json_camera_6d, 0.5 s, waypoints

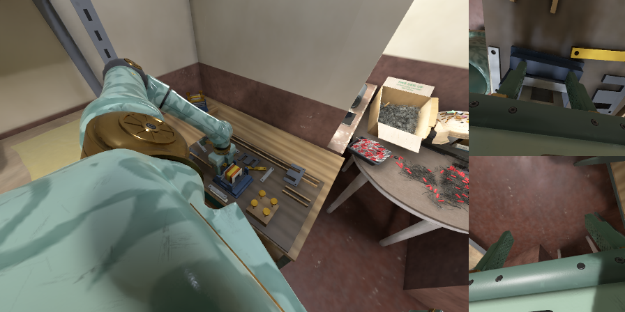R 375 365 291, 1 67 74, -51 -63 58, 110. L -46 59 713, 2 68 73, 63 -57 52, 60. Base. Head 60 48. Camera 1437, 0 -67 -74
{"right": {"position": [0.375, 0.365, 0.291], "rotation": [-0.862, 0.378, -0.339, -0.508, -0.635, 0.583], "gripper": 0.110}, "left": {"position": [-0.046, 0.059, 0.713], "rotation": [-0.774, -0.454, 0.442, 0.633, -0.573, 0.520], "gripper": 0.060}, "base": [0.000, 0.000, 0.000], "head": [1.039, 0.835]}

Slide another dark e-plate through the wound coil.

{"right": {"position": [0.376, 0.365, 0.291], "rotation": [-0.862, 0.378, -0.339, -0.508, -0.635, 0.582], "gripper": 0.110}, "left": {"position": [-0.037, 0.015, 0.685], "rotation": [-0.660, -0.537, 0.526, 0.751, -0.493, 0.439], "gripper": 0.038}, "base": [0.000, 0.000, 0.000], "head": [1.038, 0.835]}
